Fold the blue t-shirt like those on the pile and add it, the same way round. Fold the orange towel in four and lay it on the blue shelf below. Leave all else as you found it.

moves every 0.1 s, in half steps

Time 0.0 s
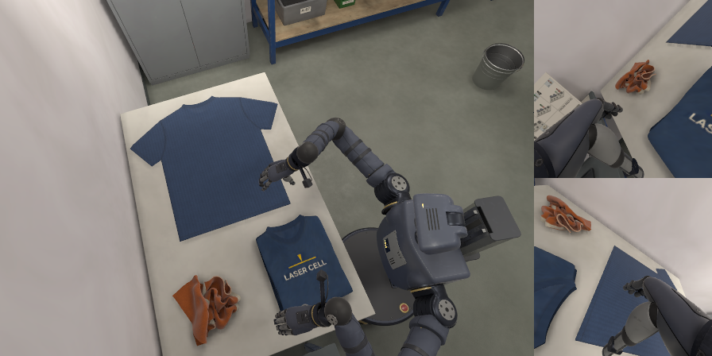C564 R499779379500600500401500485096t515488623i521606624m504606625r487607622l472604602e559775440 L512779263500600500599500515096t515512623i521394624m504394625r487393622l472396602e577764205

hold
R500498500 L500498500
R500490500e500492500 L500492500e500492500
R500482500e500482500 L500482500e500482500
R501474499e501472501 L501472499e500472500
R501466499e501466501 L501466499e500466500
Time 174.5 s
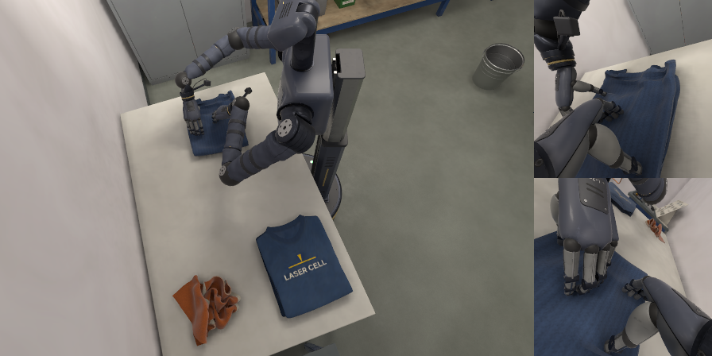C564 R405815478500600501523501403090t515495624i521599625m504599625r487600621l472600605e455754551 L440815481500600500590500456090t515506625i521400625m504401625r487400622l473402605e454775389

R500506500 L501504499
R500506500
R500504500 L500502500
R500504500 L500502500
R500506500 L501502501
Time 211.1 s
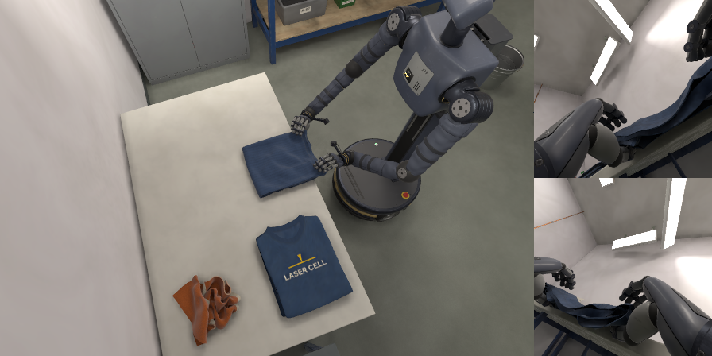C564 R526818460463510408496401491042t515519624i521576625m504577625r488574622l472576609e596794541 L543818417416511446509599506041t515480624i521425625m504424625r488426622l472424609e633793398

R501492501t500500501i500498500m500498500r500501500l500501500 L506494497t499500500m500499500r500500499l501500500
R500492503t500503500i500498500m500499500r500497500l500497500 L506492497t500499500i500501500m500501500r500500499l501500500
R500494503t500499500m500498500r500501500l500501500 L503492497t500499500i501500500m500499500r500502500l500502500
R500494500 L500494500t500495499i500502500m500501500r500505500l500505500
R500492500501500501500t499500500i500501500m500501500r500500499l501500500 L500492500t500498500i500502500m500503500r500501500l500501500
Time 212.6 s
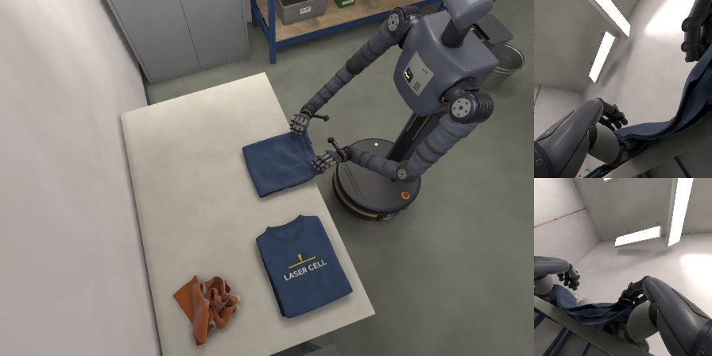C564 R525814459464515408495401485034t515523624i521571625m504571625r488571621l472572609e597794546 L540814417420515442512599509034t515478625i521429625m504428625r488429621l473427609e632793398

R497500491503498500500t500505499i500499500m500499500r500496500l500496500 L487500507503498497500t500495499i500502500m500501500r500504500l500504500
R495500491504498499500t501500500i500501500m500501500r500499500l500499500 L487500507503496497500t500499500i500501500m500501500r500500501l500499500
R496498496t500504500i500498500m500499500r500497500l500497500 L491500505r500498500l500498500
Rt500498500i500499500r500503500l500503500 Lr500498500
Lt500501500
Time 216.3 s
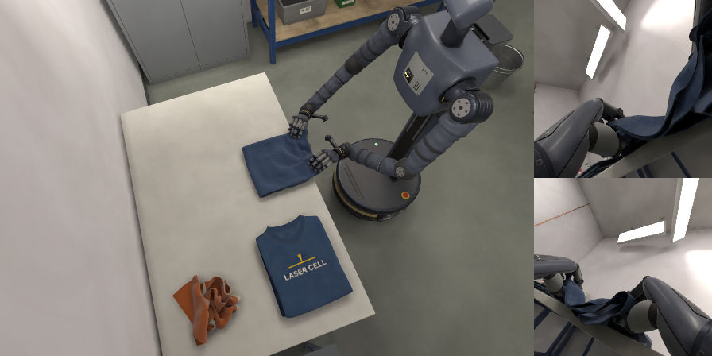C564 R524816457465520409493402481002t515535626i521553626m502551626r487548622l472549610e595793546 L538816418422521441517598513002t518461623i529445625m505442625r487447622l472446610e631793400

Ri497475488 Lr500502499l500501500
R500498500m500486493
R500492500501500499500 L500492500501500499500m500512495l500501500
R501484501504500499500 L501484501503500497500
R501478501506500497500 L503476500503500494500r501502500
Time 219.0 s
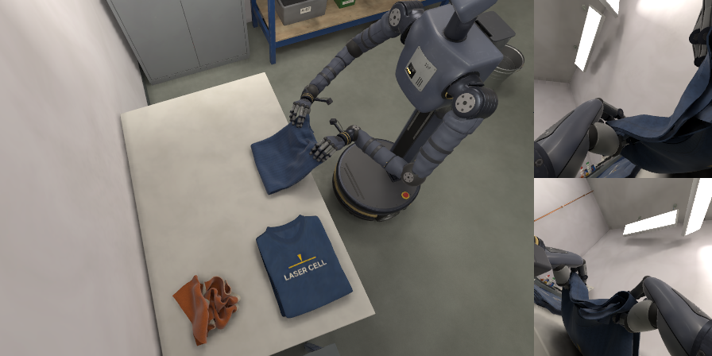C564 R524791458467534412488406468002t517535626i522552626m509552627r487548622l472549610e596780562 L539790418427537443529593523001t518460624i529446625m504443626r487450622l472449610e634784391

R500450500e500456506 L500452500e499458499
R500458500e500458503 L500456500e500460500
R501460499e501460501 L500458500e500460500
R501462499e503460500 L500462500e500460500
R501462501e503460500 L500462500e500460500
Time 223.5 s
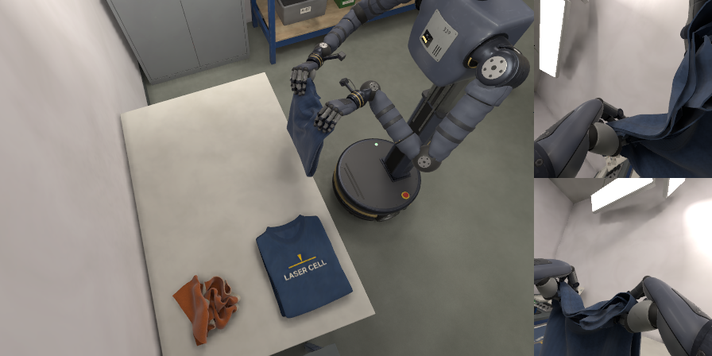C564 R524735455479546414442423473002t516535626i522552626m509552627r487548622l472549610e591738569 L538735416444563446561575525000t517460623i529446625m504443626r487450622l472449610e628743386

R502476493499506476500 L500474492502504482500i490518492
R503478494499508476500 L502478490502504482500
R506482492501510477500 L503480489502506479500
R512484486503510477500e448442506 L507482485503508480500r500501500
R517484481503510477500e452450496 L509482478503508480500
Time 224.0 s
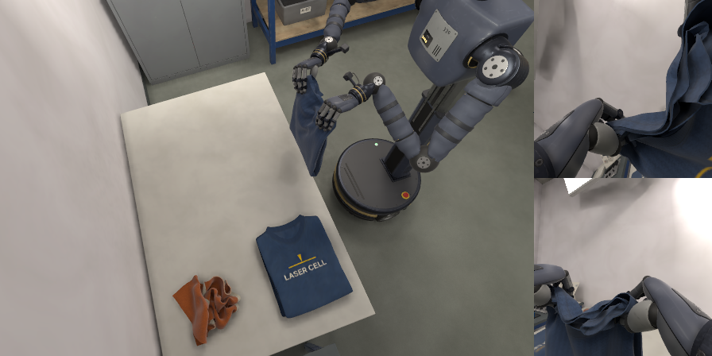C564 R526729453483550415425438478002t515535626i522552626m509552627r487548622l472549610e576720575 L539729413454574451575562523000t516459623i529446625m504443626r487451622l472449610e625740383

R525484477503512477500e462468486 L513484471505508479500
R532484470505514479500 L518484466505510479500
R539486466505514479500 L521484461505512479500e511476456
R546486462505514479500 L522484457505514479500
R549488459506514480500 L525486454505514479500
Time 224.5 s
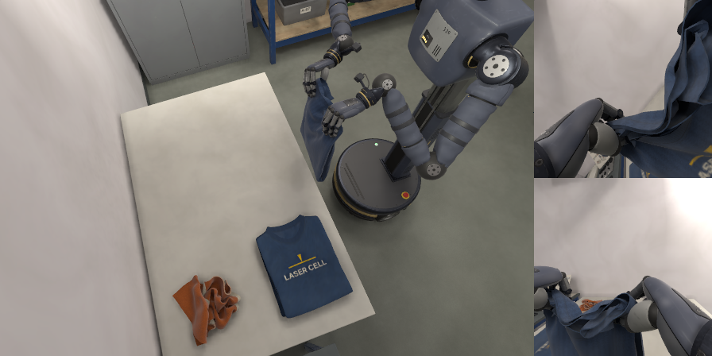C564 R535726445484557419411456487002t515535626i522552626m509552627r487549623l472549610e567717567 L544725404465584458588545516000t516459623i529446625m504443626r487451622l472449610e627735373

R552488456506514480500 L528488451505514479500
R555490456505512482500e476524420 L529490453503514480500
R556492455505512482500e481524413 L529490453503514480500
R555492456503514480500e488528406 L529492453503514480500
R553494457503512480500e497528407 L528494454503514480500
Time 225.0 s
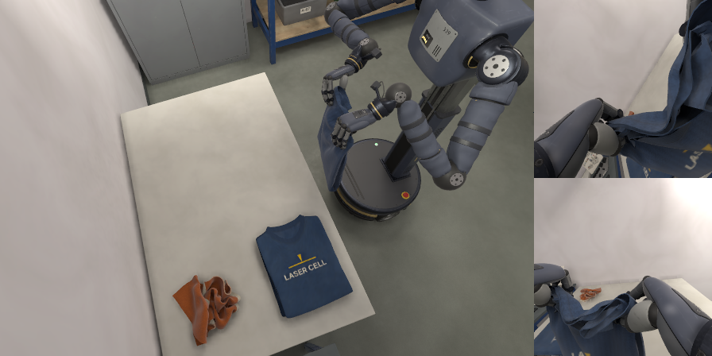C564 R550724433485563424404473497002t514535626i522552626m509552627r487549623l472549610e562725545 L552723391477591465596527505000t516459623i529446625m504443626r487451622l472449610e636728361

R551496457502510482500e502526412 L528498457502514479500
R548498460499510482500e508522415 L526498461500514480500
R548500463498510480500e513522421 L526496464499514482500
R546500464498508480500e512512428 L528498465499514482500i491518491
R546500464496506482500e510506435 L528498465499514484500
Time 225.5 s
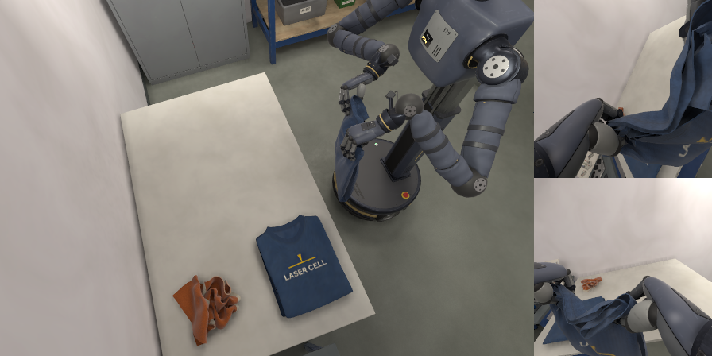C564 R564723422490565425401491506002t514535626i522551626m509552627r487549623l472549610e564730522 L560723380489594468599509492000t515458623i526446626m504443626r487451622l472449610e644720352

R548500463496504482500e516510438 L528500465499512484500i493520491
R548500463496504482500e524514441 L531500465498512483500t507467482i497522490
R546500464493504481500e530516447 L529498467496512484500
R546500467492504483500e531516451 L530498468495512486500
R546500467492504483500e531514454 L530500471495512486500
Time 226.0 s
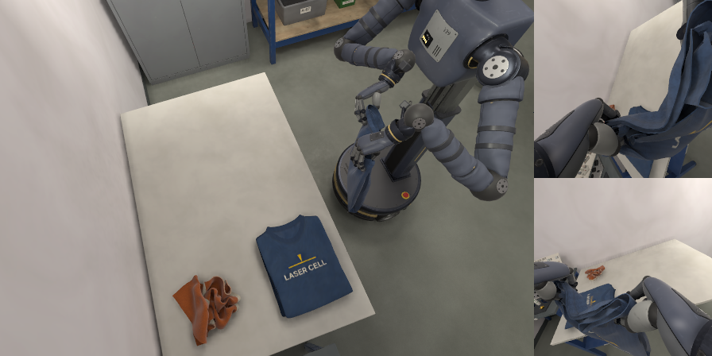C564 R577724412497562422401509510002t514534626i522551626m509552627r487549623l472549610e571734507 L569723371499594466598494480000t512458623i521444626m503443626r487451622l472449610e653713347

R546500467492502483500e522504457 L530500471496510484500
R545502469493502484500e511492459 L529500472496510484500
R542500468493502484500e505486462 L528500474496510487500
R540500470493502484500e502482465 L528498474495510489500
R540500473495502486500e501482466 L528498474495510489500
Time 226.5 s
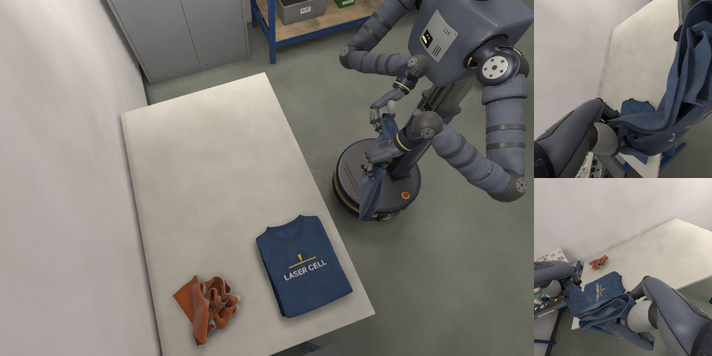C564 R589724402504556417404524512002t513534626i522551626m509552627r487549623l472549610e574732496 L577723363507592462594481471000t512458623i521444626m503443626r487451622l472449610e660707343

R540500473493502487500e501482466 L527500477497508489500
R537500473493502487500e501480469 L525500479497508489500
R536500477496502487500e501480472 L525500479497508489500
R533500477495502489500e501478472 L523500481496508490500
R532500478496502490500e499480473 L520500484497506491500
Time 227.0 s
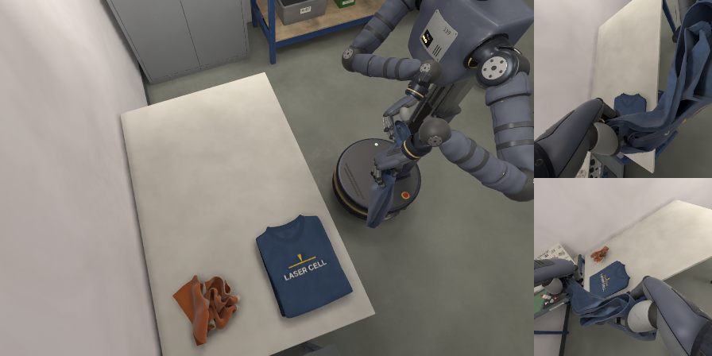C564 R600724395508551414408536512002t513534626i522551626m509552627r487550623l472549610e575727487 L584723357513590459589471464000t512458623i521444626m503443626r487451622l472449610e667701342

R529500481496500490500e505486476 L519498485497506491500
R526500484496500490500e513498482 L519498485499506493500
R517500489 L513498490499504496500
R507500496500500497500r502493496
hold
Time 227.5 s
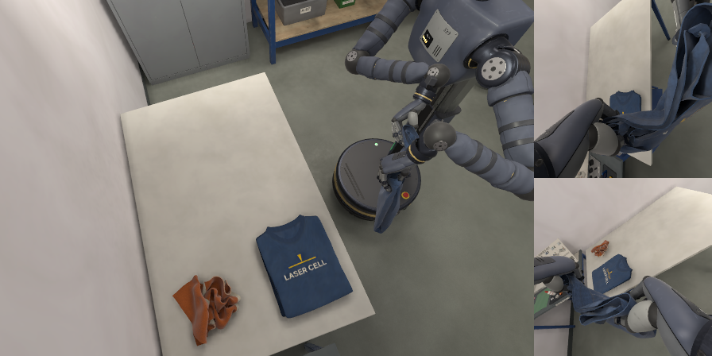C564 R605724391511549413410542512002t513534626i522551626m509552627r487549623l472549610e577725483 L588723353516589457585466461000t512458623i520444626m503443626r487451622l472449610e670698341

hold
L499500501
Rr501495498
hold
hold
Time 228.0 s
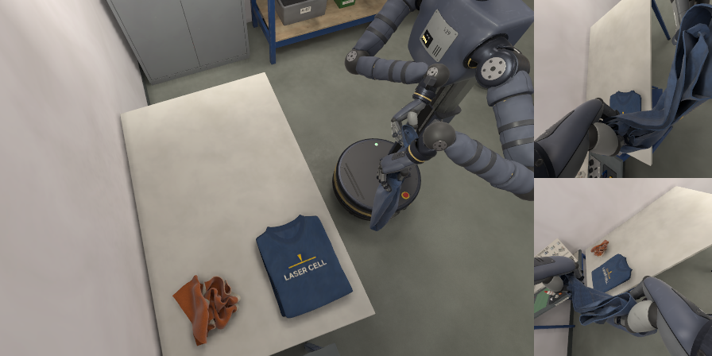C564 R605724391511549413410542512002t513534626i522551626m509552627r488548622l472549610e577726483 L588723353516589457586466461000t512458623i520444626m503443626r487451622l472449610e670698341

hold
hold
hold
hold
hold
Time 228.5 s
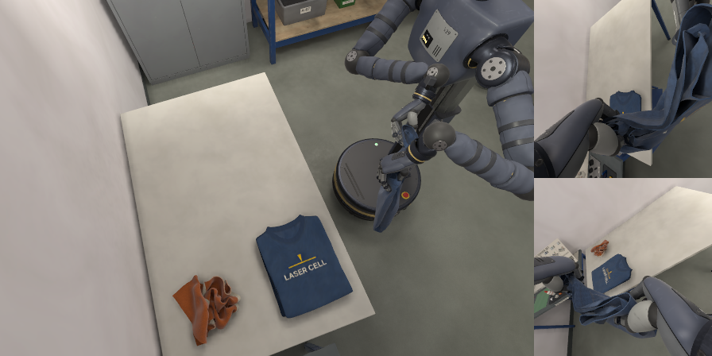C564 R605724391511549413410542512002t513534626i522551626m509552627r488548622l472549610e577726483 L588723353516589457586466461000t512458623i520444626m503443626r487451622l472449610e670698341

hold
hold
hold
hold
hold
hold
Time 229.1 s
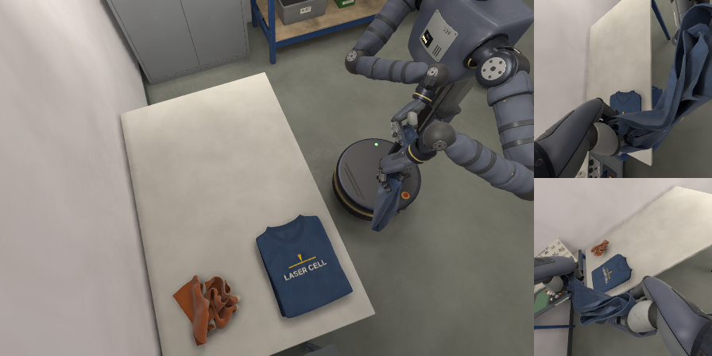C564 R605724391511549413410542512002t513534626i522551626m509552627r488548622l472549610e577726483 L588723353516589457586466461000t512458623i520444626m503443626r487451622l472449610e670698341

hold
hold
hold
Re489486497
Re473466495
Re466454494
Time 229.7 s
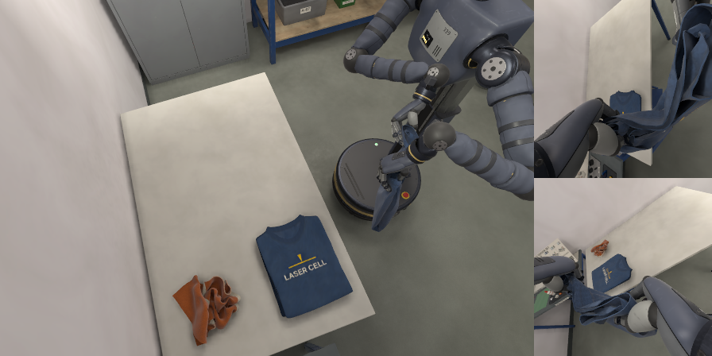C564 R605724391511549413410542512002t513534626i522551626m509552627r488548622l472549610e574722482 L588723353516589457586466461000t512458623i520444626m503443626r487451622l472449610e670698341

Re465448492
Re469448491
hold
hold
hold
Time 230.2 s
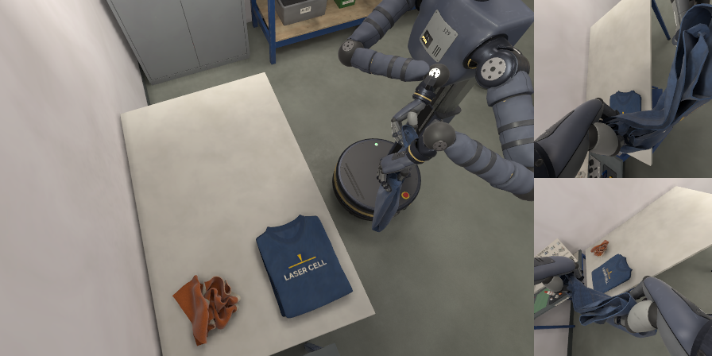C564 R605724391511549413410542512002t513534626i522551626m509552627r488548622l472549610e568713481 L588723353516589457586466461000t512458623i520444626m503443626r487451622l472449610e670698341

B500500498
B500500493
B500500487
B500500481
B500500476
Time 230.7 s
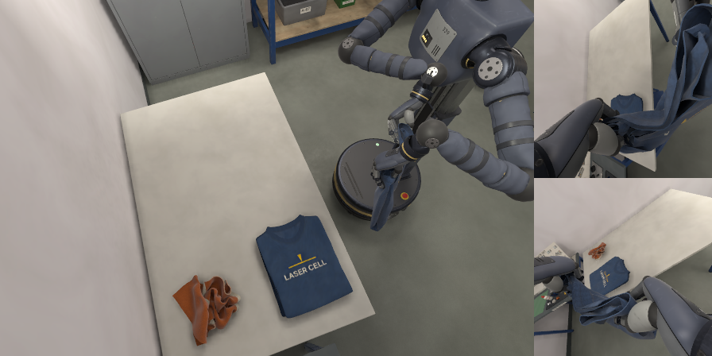C564 R601724393507549413411542516002t513534626i522551626m509552627r488548622l472549610e568713484 L583723357514589456584466457000t512458623i520444626m503443626r487451622l472449610e665698341

R498498504 L497498503 B500500470
B500500465
B500500460
L500500503 B500500455
Rr501494497 B500500450
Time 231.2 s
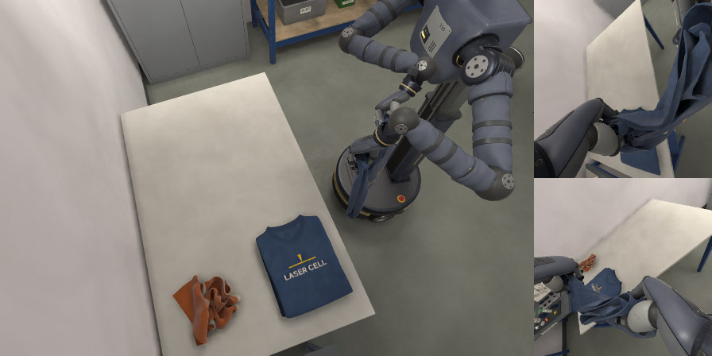C564 R589724403494549413414542529002t513534626i522551626m509552627r488548622l472549610e570713497 L565723370507589455576466445000t513459623i520444626m504443626r487451622l472449610e645699341

B500500446
B500500442
B500500438
R500500503500502500500 B500500434
L500498503 B500500430
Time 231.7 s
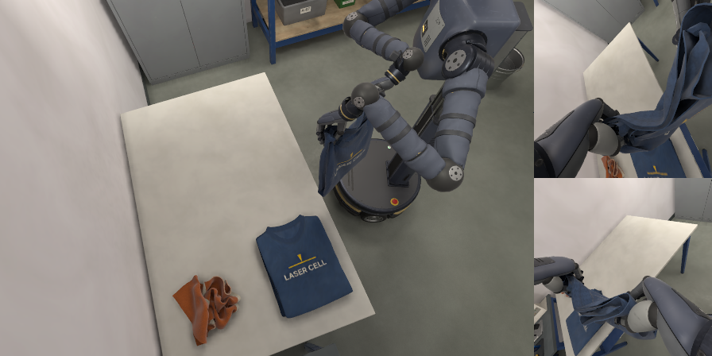C564 R573724422473549417424542549002t513535626i522551626m509552627r487548622l472549610e576713517 L542723395496589454561466429000t513459623i520444626m504443626r487451622l472449610e614699349

B500500427
B500500425
B500500423
B500500420
L501500501500502500500 B500500418
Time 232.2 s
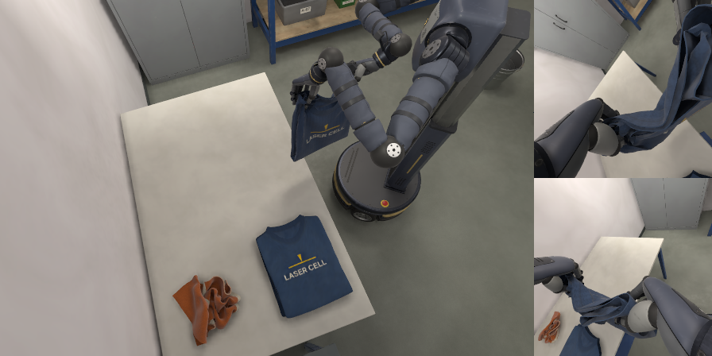C564 R560724451450549428442542570002t513535626i522551626m509553628r487548622l472549610e591713540 L523723434483589457538466414000t513458623i520443626m504443626r487451622l472449610e578699368

B500500417
B500500416
L501498501 B500500415
B500500414
Ll500501500 B500500415
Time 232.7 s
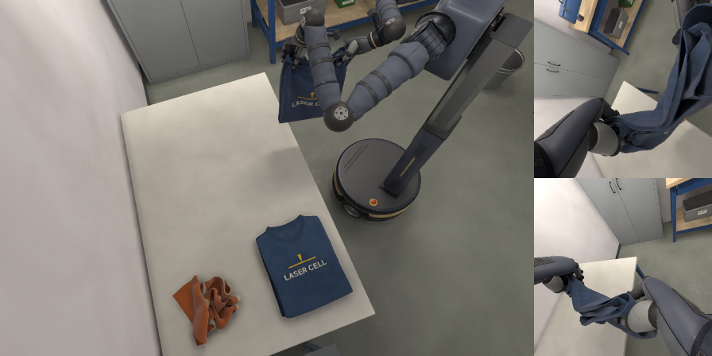C564 R557724484430549448467542584002t512535626i522551626m509553628r487548622l472549610e614713559 L515723481470589465508466406000t513458623i520443626m504443626r487451622l472449610e547699400

B500500416
B500500417
B500500418
B500500420
B500500422
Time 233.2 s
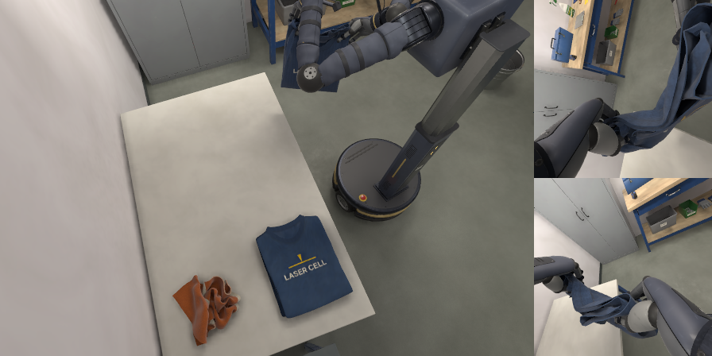C564 R563724516417549472495542591002t512535626i522551626m509553628r487548622l472549610e641713569 L523723526461589476478466409000t514458623i520443626m504443626r487451622l472450610e528699439

B500500424
B500500427
B500500431
B500500434
B500500438
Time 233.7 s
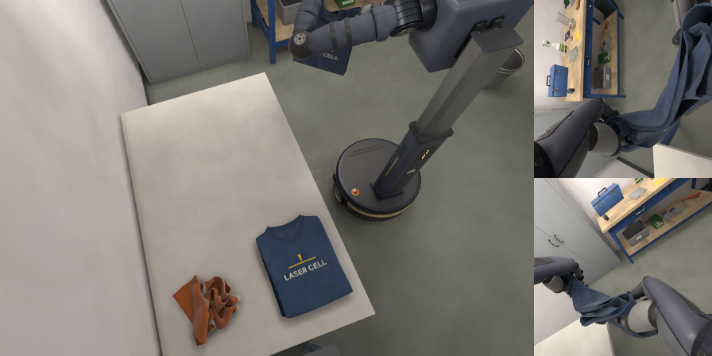C564 R577724541413549496519542589002t512535626i522551626m509553628r487549622l472549610e666713571 L541723561456589487455466418000t514458623i520443627m504443626r487451622l472450610e522699477

L500498497 B500500442
B500500446
B500500450
B500500456
B500500461
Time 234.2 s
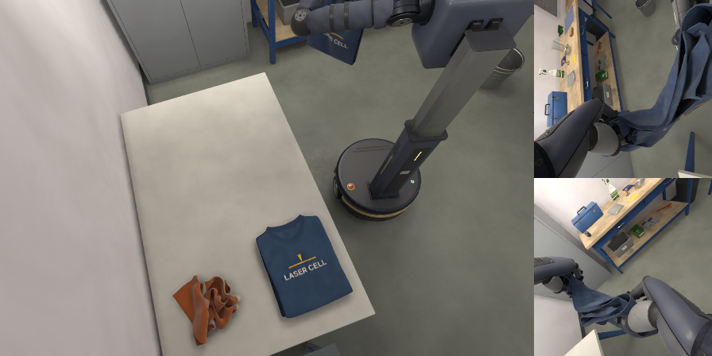C564 R590724556414549512536542583002t512536626i522551626m510554628r487549622l472549610e685713568 L558723582454589496440466428000t515458623i520443627m504443626r487451622l472450610e525699504

L499500499 B500500466
R499498499 B500500471
B500500476
B500500482
R499500499 L499498496 B500500488
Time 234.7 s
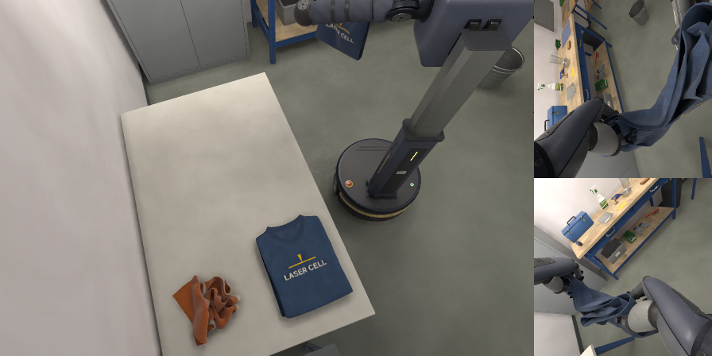C564 R598724562415549521543542580002t512536626i522551626m510554628r487549622l472549610e694713565 L568723591454589500433466434000t515458623i520442627m504443626r487451622l472450610e528699518

B500500493
L499500499 B499500497
L500500500500498500500 B495500500
B489500501
B482500501
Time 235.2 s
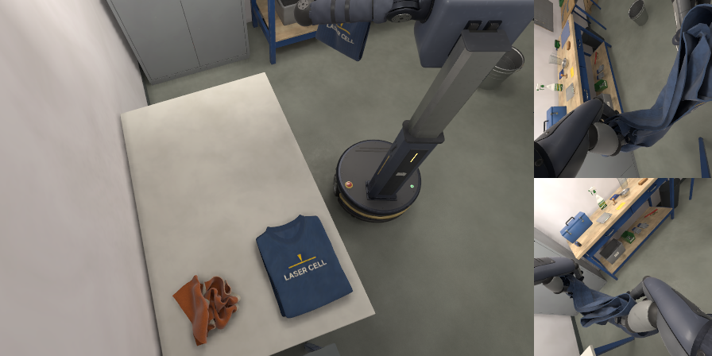C564 R598724560415549521544542579002t512536626i522551626m510554628r487549622l472549610e695713562 L569723589454589500433466434000t515458623i520442627m504443626r487451622l472450610e528698517

B475500501
B469500501
R502498493 B463500500
B458500500
B453500500
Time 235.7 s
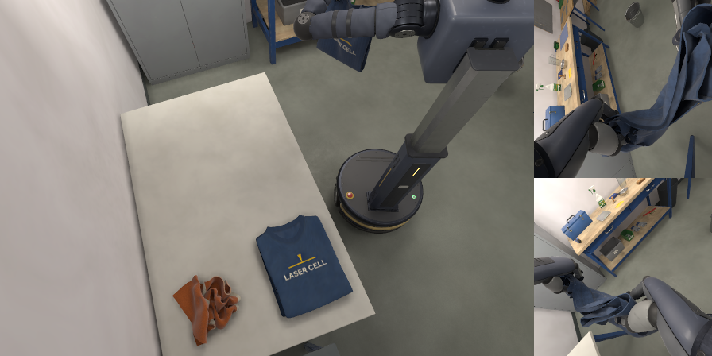C564 R597724539415549521544542579002t512536626i522551626m510554628r487549622l472549610e694713544 L568723569454589500433466434000t515458623i520442627m504443626r487451622l472450610e527698499

B449500501
B444500501
B440500501
B437500500
B434500500
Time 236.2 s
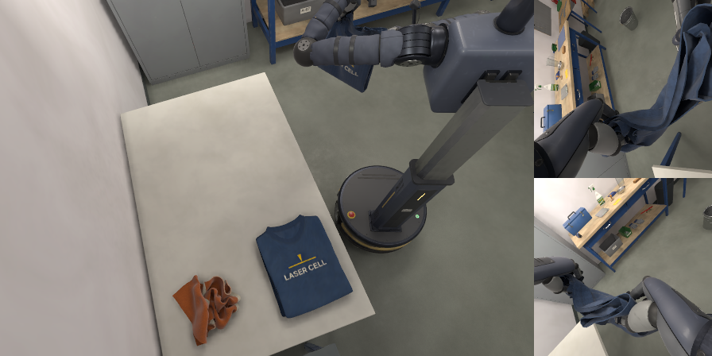C564 R596724507415549521544542579002t512536626i522551626m510554628r487549622l472549610e692713513 L566723536454589500434466434000t515458623i520442627m504443626r487451622l472450610e526698467

B432500501
B430500501
B429500501
B428500501
B428500501
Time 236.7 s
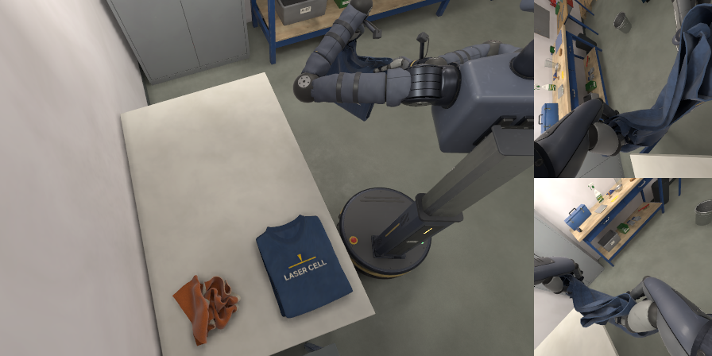C564 R594724467415549521544542580002t512536626i522551626m510554628r487549622l472549610e691713474 L565723496454589500434466433000t515458623i520442627m504443626r487451622l472450610e525698428

B428500500
B429500500
B431500501
B434500501
B437500501
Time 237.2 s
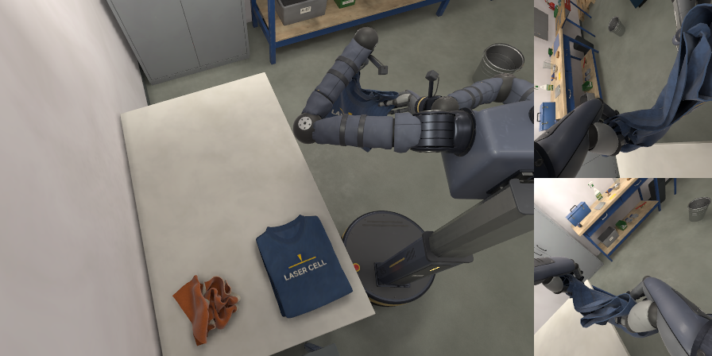C564 R592724429415549521543542580002t512536626i522551626m510554628r487549622l472549610e689713436 L563723458454589500434466433001t515458623i520442627m504443626r487451622l472450610e523698389

B440500500
B444500500
B448500500
B453500501
B458500501
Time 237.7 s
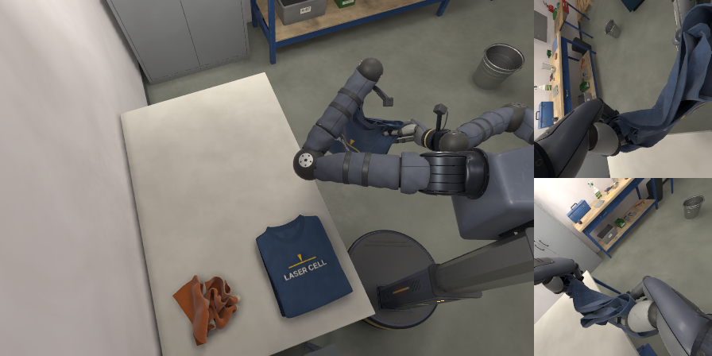C564 R591724400415549521543542580002t512536626i522551626m510554628r487549622l472549610e688713406 L562723429454589500434466433001t515458623i520442627m504443626r487451622l472450610e522698359

B464500501
B469500500
B475500500
B482500500
R500500503500498500500 B488500500
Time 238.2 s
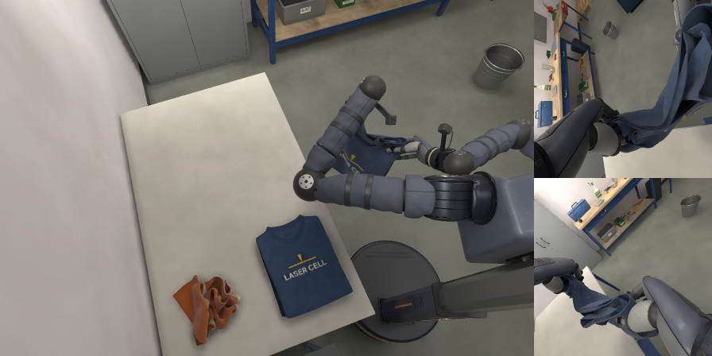C564 R591724385415549520543542580002t512536626i522551626m510554628r487549622l472549610e687713390 L562722414454589500434466433001t515458623i520442627m504443626r487451622l472450610e522698343

hold
B499500503
B500500509
B500500519
B500500528
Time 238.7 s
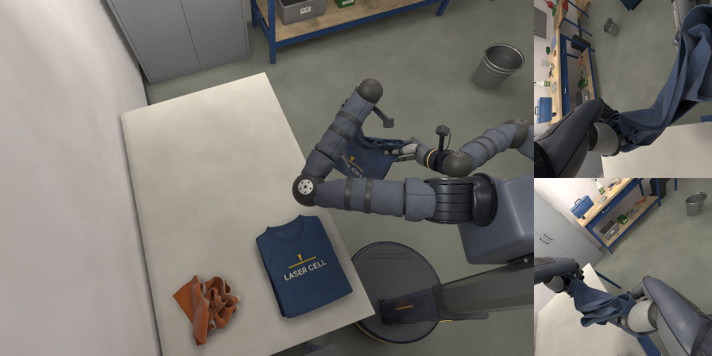C564 R588724383414549516539542582002t512536626i522551626m510554628r487549622l472549610e685713390 L558723411454589498437466431001t515458623i520442627m504443626r487451622l472450610e521698338

L497498494 B500500537
B500500544
B500500551
R500500500 L500500500 B500500558
L499498499 B500500564
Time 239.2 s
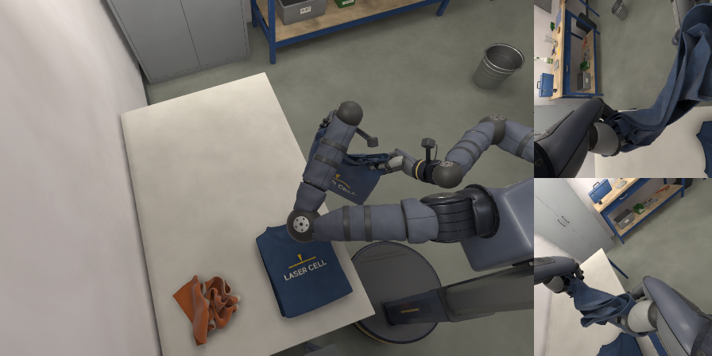C564 R574724369413549500523542588002t512536626i522551626m510554628r487549622l472549610e669713394 L538723390455589489451466420000t514458623i520442627m504443626r487451622l472450610e516698314

B500500569
B500500573
B500500577
R501498499 L501500499 B500500579
R501498499 B500500581
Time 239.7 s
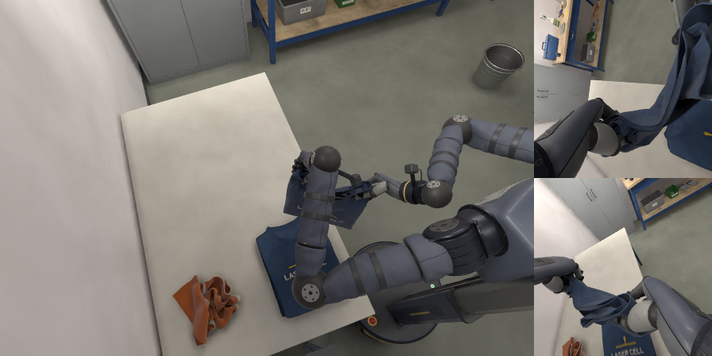C564 R558724342416549475497542591002t512535626i522551626m509553628r487549622l472549610e643713394 L518723353460589477476466409000t514458623i520443627m504443626r487451622l472450610e519698274

B500500581
B500500581
B500500579
B500500577
B500500573
